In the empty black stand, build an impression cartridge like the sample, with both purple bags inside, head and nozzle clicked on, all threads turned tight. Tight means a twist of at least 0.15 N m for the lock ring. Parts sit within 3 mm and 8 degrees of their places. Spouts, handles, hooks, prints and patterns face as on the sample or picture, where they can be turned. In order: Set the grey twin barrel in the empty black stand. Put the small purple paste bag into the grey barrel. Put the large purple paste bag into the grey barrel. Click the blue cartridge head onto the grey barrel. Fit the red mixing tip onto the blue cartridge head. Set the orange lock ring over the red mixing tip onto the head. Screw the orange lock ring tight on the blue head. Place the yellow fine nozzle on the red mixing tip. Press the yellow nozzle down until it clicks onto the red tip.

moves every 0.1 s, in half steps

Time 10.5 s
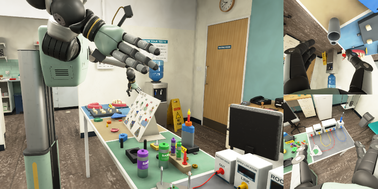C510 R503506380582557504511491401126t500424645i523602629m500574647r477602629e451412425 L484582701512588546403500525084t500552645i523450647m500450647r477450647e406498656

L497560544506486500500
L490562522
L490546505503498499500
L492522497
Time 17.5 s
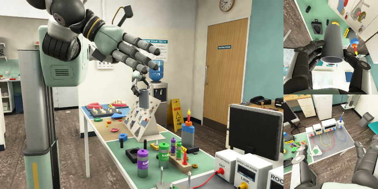C510 R504507379582557504511491401126t500424645i523602629m500574647r477602629e451412424 L501554550521587455591500542051t500539645i523476646m500470646r477476647e447499643

L477550409
L474554410e558538448
L475556413
L476558417
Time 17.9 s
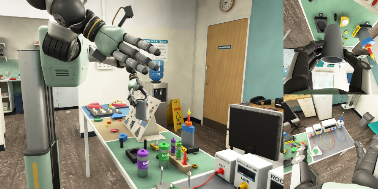C510 R504507379582557504511491401126t500424645i523602629m500574647r477602629e451412425 L497566530521587455591500542051t500539645i523476646m500470646r477476647e460508632

L475562421
L474568423
L475574427
L476580434
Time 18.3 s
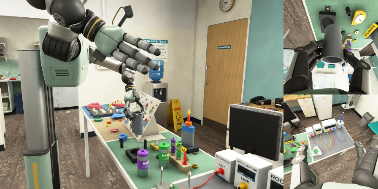C510 R504507379582557504511491401126t500424645i523602629m500574647r477602629e451412425 L492582513521587455591500542051t500539645i523476646m500470646r477476647e468521618

L481580447
L486570468
L490556486
L494530498498500499500
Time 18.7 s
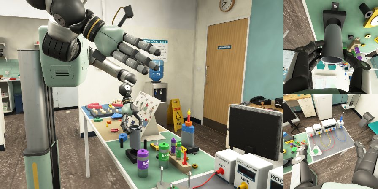C510 R504507379582557504511491401126t500424645i523602629m500574647r477602629e451412425 L489597504521587455591500542051t500539645i523476646m500470646r477476647e466532611

hold
hold
hold
hold
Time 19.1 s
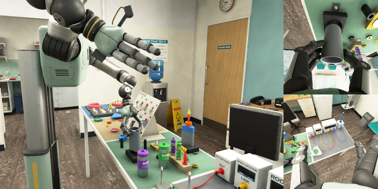C510 R504507379582557504511491401126t500424645i523602629m500574647r477602629e451412425 L489599505521587455591500542051t500539645i523476646m500470646r477476647e465533611

L499498502
L501506503
L503520503501502503500
L503528503e499502496
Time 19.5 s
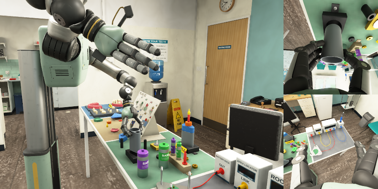C510 R504507379582557504511491401126t500424645i523602629m500574647r477602629e451412425 L490601505520587455591500541051t500539645i523476646m500470646r477476647e465533611

L501524503
L499524502
L497526501
L497524501
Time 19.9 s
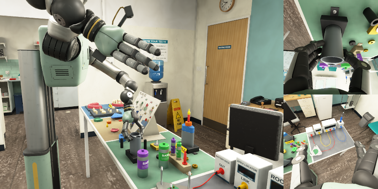C510 R504507379582557504511491401126t500424645i523602629m500574647r477602629e451412424 L490607505519587455591501541051t500539645i523476646m500470646r477476647e464535611

L499520502
L499514502
hold
hold
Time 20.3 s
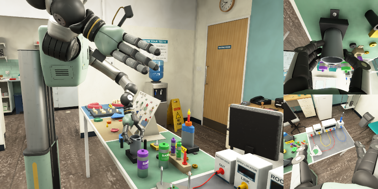C510 R504507379582557504511491401126t500424645i523602629m500574647r477602629e451412424 L490610505519587455591501541051t500539645i523476646m500470646r477476647e463536611

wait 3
R498500506t500503500m500497500
R499502508t500507500m500493500
Rt500510500m500490500
Rt500511500m500490500
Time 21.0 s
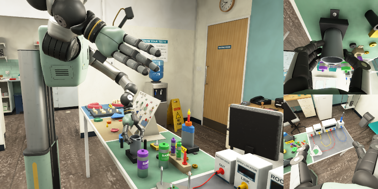C510 R504507380582557504511491401118t500431645i523602629m500567647r477602629e452412425 L490610505519587455591501541051t500539645i523476646m500470646r477476647e463536610

Rt500509499m500490499
Rt500508499m500490499
Rt500506500m500489500
Rt500506500m500489500
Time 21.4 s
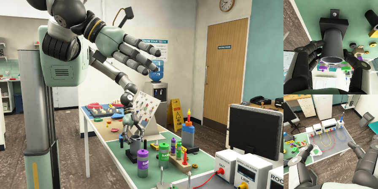C510 R504507380582557504511491401095t500441645i523602629m500554646r477602629e452412425 L490610505519587455591501541051t500539645i523476646m500470646r477476647e463536611

R497496503t500507500m500489500
R494496504t500508500m500488500
Rt500509500m500488500
Rt500509500m500488500
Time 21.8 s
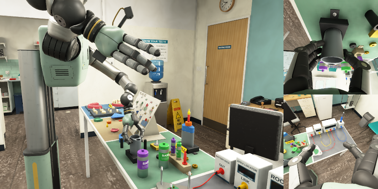C510 R504507380582557504511491401074t500448645i523602629m500540647r477602629e452412425 L490610505519587455591501541051t500539645i523476646m500470646r477476647e463536610

Rt500509500m500495500
Rt500509500m500495500
Rt500509500
Rt500509500
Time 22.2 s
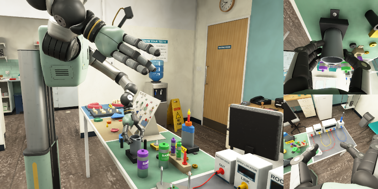C510 R504507380582557504511491401058t500458645i523602629m500533647r477602629e452412425 L490610505519587455591501541051t500539645i523476646m500470646r477476647e463536610

Rt500502500m500498500
R494500500499500502500t500513498i500497502m500479495r500497502
R492502497499500504500t500502500i500501500m500499500r500501500
R491504497496500505500t500504500i500501499m500504501r500501499
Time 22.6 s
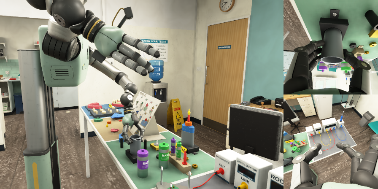C510 R503508380581558504511491401038t500466645i523601630m500522645r477601630e452412425 L490610505519587455591501541051t500539645i523476646m500470646r477476647e463536610

R491506497495500507500
R489508496495500507500e521508507
R486510493497498509500m500502500e525510507
R484512490496498511500e525510509
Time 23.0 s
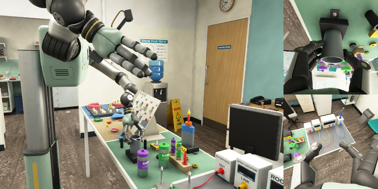C510 R501510378578563502512489401047t500466645i523602629m500532647r477602629e456413426 L490610505519587455591501541051t500539645i523476646m500470646r477476647e463536611

R483512488493500513500e526510511
R481512489493500514500e528512512
R479512488493498514500e530512512
R477512486492498516500e531516513
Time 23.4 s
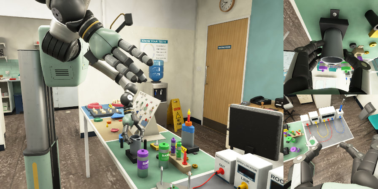C510 R497513375571571500514485402048t500466645i523602629m500532647r477602629e461416428 L490610505519587455591501541051t500539645i523476646m500470646r477476647e463536611

R476514483491498518500e535518514
R474514483491498520500e538520518
R472512482490498522500e538522518
R471512481490498522500e540524518
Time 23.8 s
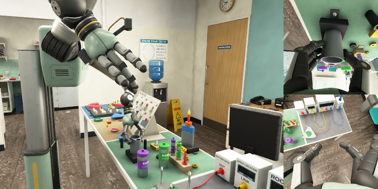C510 R492517371559580496519481404048t500466645i523602629m500532647r477602629e468420432 L490610505519587455591501541051t500539645i523476646m500470646r477476647e463537611

R469512481490498524500e542526519
R467510480489498526500e544530520
R465506479488498528500e545534522
R465504479488498528500e545538522
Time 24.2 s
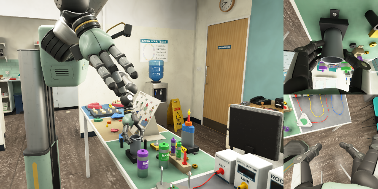C510 R485520366544589490524478406048t500466645i523602629m500532647r477602629e477426435 L490610505519587455591501541051t500539645i523476646m500470646r477476647e463536611

R466502477488496530500e545542522
R466500477487496531500e545546522
R464498477486496533500e546550525 Li500514497r500515496
R466494477486496533500e543552523
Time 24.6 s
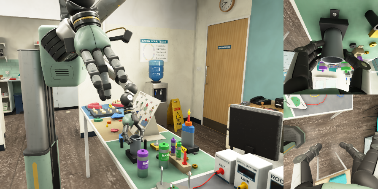C510 R478520360522596482532475409048t500466645i523602629m500532647r477602629e486435440 L490610505519587455591501541051t500539645i523476647m500470646r477476647e463536611

R467490480487496536500e542558525
R467486480487496538500e542564525
R471482479485496537500e542568525
R475480481484496539500e539570528
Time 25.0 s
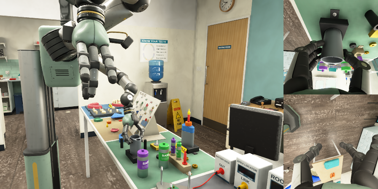C510 R471518355497596473542476412048t500466645i523602629m500532647r477602629e495448444 L490610505519587455591501541051t500539645i523475647m500470646r477476647e463536611

R476476483484496541500e535574527
R480474485484494541500e531580526
R486470486483494543500e528584529
R491470490485494543500e523586525
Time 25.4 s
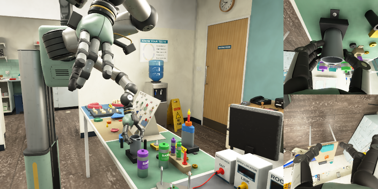C510 R466513351469587461552481417048t500466645i523602629m500532647r477602629e502465450 L490610505519587455591501541051t500539645i523475647m500470646r477476647e463536611

R496470492485494543500e519586526
R502470494482494545500e513592528
R510468497482494545500e508594524
R518470504482494547500e503598527
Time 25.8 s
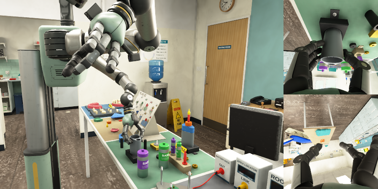C510 R467506349446567449561490421048t500466645i523602629m500532647r477602629e505484455 L490610505519587455591501541051t500539645i523475647m500470646r477476647e463536611

R523474508482494547500e496602524
R530478511482492547500e490600524
R535482514481490548500e483602526
R541488521481490548500e476600526
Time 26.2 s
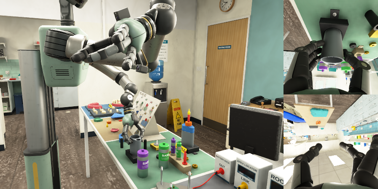C510 R473501350430536438567502426048t500466645i523602629m500532647r477602629e503506460 L490610505519587455591501541051t500539645i523475647m500470646r477476647e463536611

R546494525481490548500e469600523
R551502531479490548500e461600520
R554512534479490548500e455594520
R556524539481488548500e448592520 L497500501
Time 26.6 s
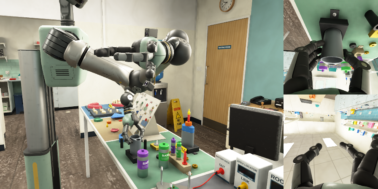C510 R485501356429500430569516430048t500466645i523602629m500532647r477602629e495528465 L490610505519587455591501541051t500539645i523475647m500470646r477476647e463536611

R555532543481488548500e440588519
R552538546477486547500e435586515
R545544546475486542500e429582509
R535542540469484534500e427576498
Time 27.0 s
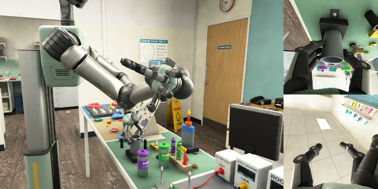C510 R497508365442466426569529433048t500466645i523602629m500532647r477602629e480547468 L490610505519587455591501541051t500539645i523476647m500470646r477476647e463537611

R524532528461478527500e421574483
R513510511450470514500e418570461
R504482495441458500500e421564436
R500450487432442489500e417558411
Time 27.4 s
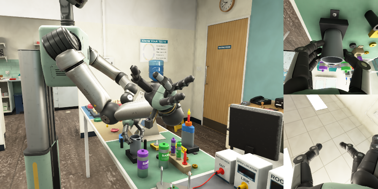C510 R502510369463434434580514442048t500466645i523602629m500532647r477602629e462562461 L490610505519587455591501541051t500539645i523476647m500470646r477476647e463536611

R503422491426424482500e414546389
R511406504428412483500e415530379
R522404527431402491500e415514375
R535414552439396500500e416500377
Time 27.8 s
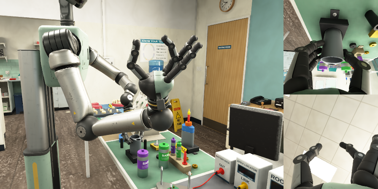C510 R505491370488408462599486502048t500466645i523602629m500532647r477602629e444569436 L490610505519587455591501541051t500539645i523476647m500470646r477476647e463536611

R546428575445392511500e417486380
R552448594452390521500e422472384
R557472615459386532500e424458384
R555498632465384545500e429446388
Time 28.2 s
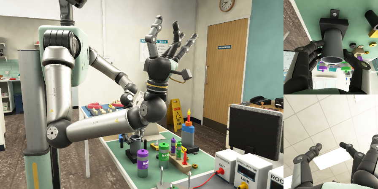C510 R517480390518402500564512576048t500466645i523602629m500532647r477602629e427564411 L490610505519587455591501541051t500539645i523476647m500470646r477476647e463536611

R549526644472384556500e437434395
R540552652479390565500e447426403
R528580660484392575500e460416408
R512610670488392587500e475412415
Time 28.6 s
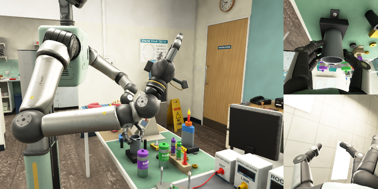C510 R528491424543421543474535590048t500466645i523602629m500532647r477602629e415549390 L490610505519587455591501541051t500539645i523476647m500470646r477476647e463536611

R499638673493400599500e495414428
R489660676495410606500e519428445
R491648654493434591500
R503614624490458564500
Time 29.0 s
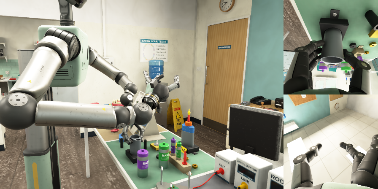C510 R527524460548457576414492550048t500466645i523602629m500532647r477602629e418536380 L490610505519587455591501541051t500539645i523476647m500470646r477476647e463536611

R516576594489476537500
R518554583488484523500
R516544580487486519500e560510515
R513540579486486516500e562508516
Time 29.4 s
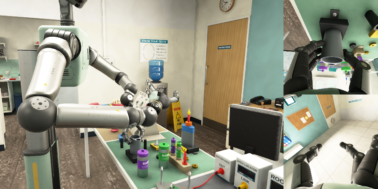C510 R531539480544473586411475538048t500466645i523602629m500532647r477602629e429539383 L490610505519587455591501541051t500539645i523476647m500470646r477476647e463536611

R507540577485486514500e559506519
R503540577483484513500e558504521
R500540572481484512500e561500519
R495540568480484510500e559498519
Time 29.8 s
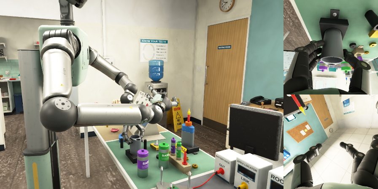C510 R532548496535488593410470530048t500466645i523602629m500532647r477602629e442540387 L490610505519587455591501541051t500539645i523476647m500470646r477476647e463536611

R493540563478484509500e557494520
R492538559478484507500e557490520
R490538552476486507500e555488519
R488540547475486506500e555486519
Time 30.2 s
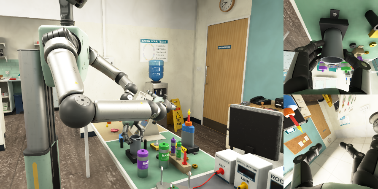C510 R531558509524505597408469525048t500466645i523602629m500532647r477602629e453538391 L490610505519587455591501541051t500539645i523476647m500470646r477476647e463536611

R488540540473486505500e555482519
R491540533473486503500e553478519
R491538526474486501500e550476520
R491538518472488501500e547476518
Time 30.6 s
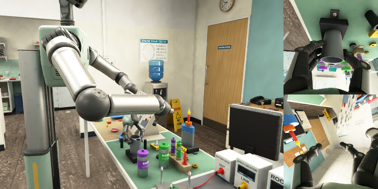C510 R529567516514524596407471521048t500466645i523602629m500532647r477602629e464534394 L490610505519587455591501541051t500539645i523476647m500470646r477476647e463536611

R492538510472490501500e543474515
R494536506473490499500e543474517
R497534501473490499500e541472516
R499532496473490499500e538470518
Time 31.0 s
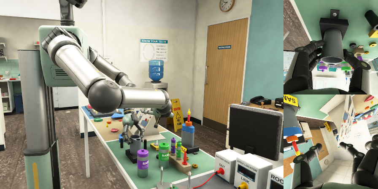C510 R528576518507543590405475519048t500466645i523602629m500532647r477602629e472528397 L490610505519587455591501541051t500539645i523476647m500470646r477476647e463537611

R501530490473492497500e535472516
R503528484473492497500e533468514
R505526480473494497500e531470513
R508522477474494495500e529470514
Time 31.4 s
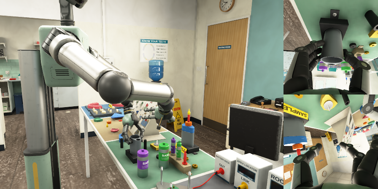C510 R529583514503560580403481518048t500466645i523602629m500532647r477602629e479522400 L490610505519587455591501541051t500539645i523476647m500470646r477476647e463537611

R508520477476494496500e527470514
R509518474476496496500e525470513
R510516472478496496500e521472512
R511512470479496495500e519474511
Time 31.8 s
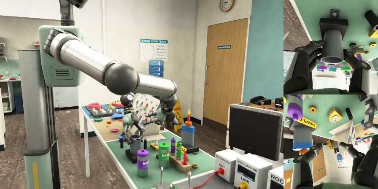C510 R531588508502572569402487517048t500466645i523602629m500532647r477602629e483516402 L490610505519587455591501541051t500539645i523476647m500470646r477476647e463536611

R512510470480498495500e519474511
R512508470480498495500e516476510
R512506470482498496500e517478512
R511504474484498497500e515478512
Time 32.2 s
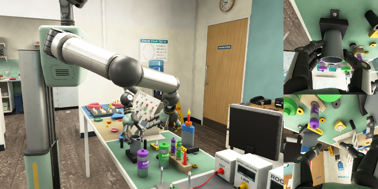C510 R534591501504581558402493517048t500466645i523602629m500532647r477602629e486510403 L490610505519587455591501541051t500539645i523476647m500470646r477476647e462536611

R511504474484500497500e515480512
R510502476486500497500e510484508
R508500477488500498500e510484508
R507498479489498496500e510484508
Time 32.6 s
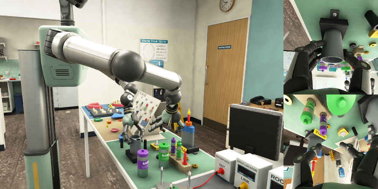C510 R537592496505586550401496517048t500466645i523602629m500532647r477602629e488506404 L490610505519587455591501541051t500539645i523476647m500470646r477476647e463536611

R507498481491498497500e508486507
R505500485492500497500
R504500489494500498500
R503498492494500498500
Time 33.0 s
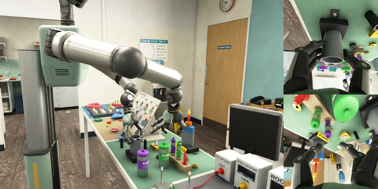C510 R539592492507589545401499516048t500466645i523602629m500532647r477602629e489504404 L490610505519587455591501541051t500539645i523476647m500470646r477476647e462536611

R502496494
R499498497
hold
hold
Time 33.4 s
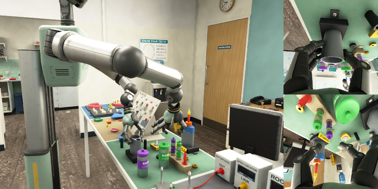C510 R539592491507590544401500516048t500466645i523602629m500532647r477602629e489504404 L490610505519587455591501541051t500539645i523476647m500470646r477476647e462536611

R499516504t500501500m500499500 Lt500474493i500513496m500514497r500513496
R500532506t500505500m500495500 L497502501500500500500t500488498i500506499m500506499r500506499
R500540506 Lt500501500i500500501m500500501r500500501
R501536504t500505500m500495500 L497496501i500499500m500499500r500499500
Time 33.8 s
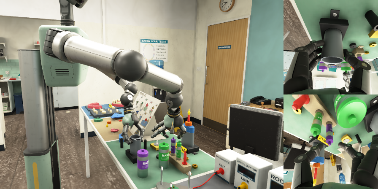C510 R540599492507590544401500516040t500470645i523602629m500528647r477602629e489507406 L490610505519587455591501541054t500541644i523475647m500469647r477475647e462536611

R499526502t500505500m500495500 L497484501i500499500
R497514501t500506500m500495500 L498470499t500499500i500499499m500499499r500499499
R496504499t500505500m500495500 L498458499t500501500i500498500m500498500r500498500
Rt500505500m500495500 L497456501t500505500i500493500m500493500r500493500
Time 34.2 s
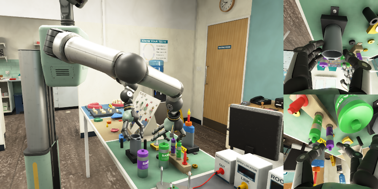C510 R540602492507590544401500516029t500475645i523602629m500523647r477602629e489509407 L490604505519587455591501541057t500542645i523473647m500467647r477473647e464534611

Rt500505500m500495500 L497472501t500510500i500487500m500490500r500485499
Rt500505500m500495500 Li500484499m500490500r500483499
Rt500505500m500495500 Lt500505500r500488499
Rt500505500m500495500 Lt500501500
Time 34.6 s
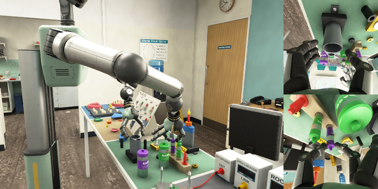C510 R540602492507590544401500516020t500480645i523602629m500518647r477602629e489509407 L490602505519587455591501541075t500550645i523457646m500457647r477457646e465533611

Rt500501499m500498499 Lt500499500r500498500
Rt500504498i500498502m500493497r500498502 Lt500498500i500499500m500499500
Rt500508497i500495504m500487495r500495504 L497498501t500497500
Rt500510496i500494505m500485494r500494505 Lt500497500
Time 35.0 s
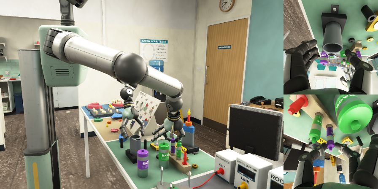C510 R540602492507590544401500516017t500481645i523600631m500516646r477600631e489509407 L490602505519587455591501541074t500548645i523456646m500457647r477456646e465533611

Ri500494505r500494505 Lt500497500
Ri500494505r500494505
Rt500509497i500493505r500493505
R497498501i500493505r500493505 L497498503
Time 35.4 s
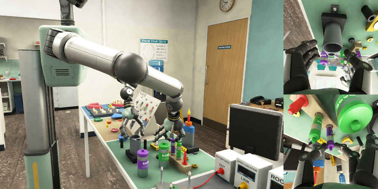C510 R540602492507590544401500516016t500482644i523592637m500516646r477592637e489509407 L490602505519587455591501541072t500546645i523456646m500456647r477456646e465533611

Ri500493504r500493504
Ri500493504r500493504
Ri500493504r500493504
Ri500493504r500493504
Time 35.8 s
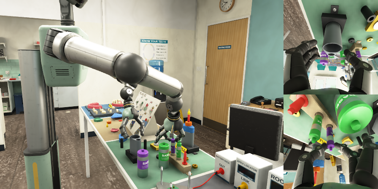C510 R540602492507590544401500516016t500482644i523584642m500516646r477584642e489509407 L490602505519587455591501541072t500546645i523456646m500456647r477456646e465533611

R497486501i500493503r500493503 L493496513t500503500i500497500m500496500r500497500
R497466501 L484492535500504500500t500505500i500494500m500494500r500494500
R496446505 L475490559502512501500t500505500m500494500
R492432510e506468496 L467496582503522499500
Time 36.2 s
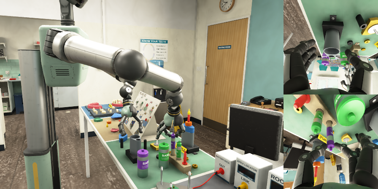C510 R540594492507590544401500516016t500482644i523578645m500516646r477578645e489506406 L487600514516588455594501535081t500550645i523451646m500451647r477451646e462531617

R475426517e505464493 L465504594503528499500
R453424524 L464510596504528499500
R432428525 L464512596504530499500
R417438520501500498500 L465516594504530499500
